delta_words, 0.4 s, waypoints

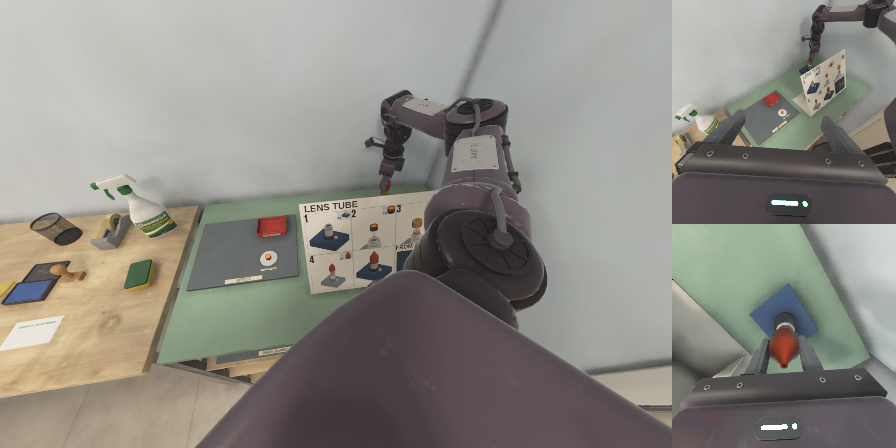R 189 561 659, -1 100 0, 41 0 91, 39. L -402 142 116, 43 57 70, 82 7 -57, 110. Base. Head -50 51. Camera 706, 0 77 63, 100 0 0

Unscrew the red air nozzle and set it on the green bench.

R left 80 up 3 near 14 cw 37 close 10 L left 1 B500500500
